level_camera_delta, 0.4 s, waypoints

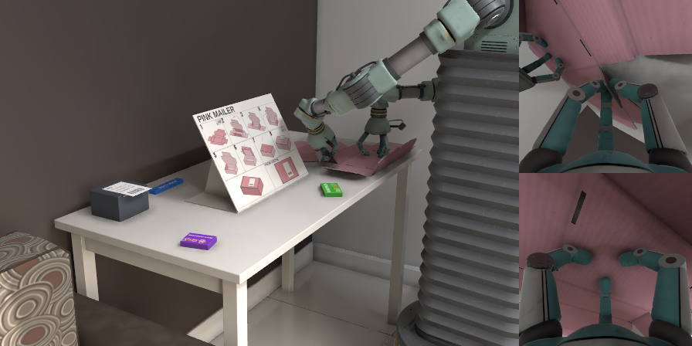R 432 611 2160, -1 100 0, -54 0 -84, 43, tips 0 -30 132, 23 16 132, -26 15 132. L 242 569 2036, 36 75 55, -40 66 -63, 0, tips 0 14 146, 5 -1 147, -5 -1 147. Base. Camera 1373, 0 30 95, 100 0 0

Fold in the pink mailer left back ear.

R502516500500500499512t500495503i503505505m494505505 L515484525451500532510t500486493i477511483m522511484 B500500500
